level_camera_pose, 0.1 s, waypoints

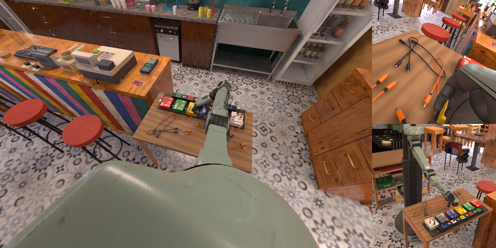R 105 745 575, -5 97 -23, -98 0 21, 9, tips 22 36 129, 24 76 131, 7 53 90, -13 48 80. Base. Head 38 57. Camera 817, 0 84 55, 100 0 0
R526686394495597477402500521009t500500500i500500500m500500500r500500500 B500500500 E500500

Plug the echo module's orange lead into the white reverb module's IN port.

R526686394495598478402500521009t500500499i500499500m501500500 E499500
